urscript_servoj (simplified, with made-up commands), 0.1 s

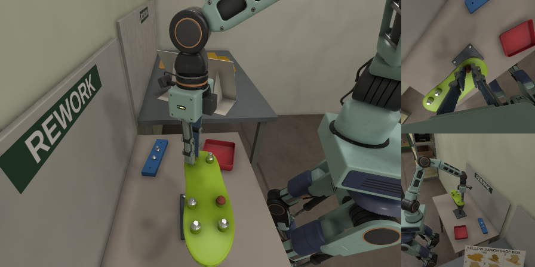R joints -61 33 -44 99 26 59 -165, 467 231 232, 0 0 -100, -13 -99 0, 17. Torso joints 363. Base. Camera 345 608 576, 21 -78 -58, -96 -28 2
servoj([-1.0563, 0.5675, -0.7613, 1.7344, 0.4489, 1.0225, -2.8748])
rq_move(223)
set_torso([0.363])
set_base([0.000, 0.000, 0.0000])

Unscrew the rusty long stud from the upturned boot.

servoj([-1.0579, 0.5573, -0.7623, 1.7344, 0.4461, 1.0230, -2.8779])
rq_move(233)
